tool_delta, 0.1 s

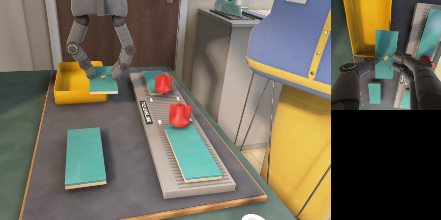R -129 223 621, 0 100 -1, 97 0 23, 33, tips 0 -28 177, 15 28 178, -15 28 178. Camera 318, 2 46 89, 100 -5 0

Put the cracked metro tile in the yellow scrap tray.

R548472499500501498485t500529487i500476492m500476492
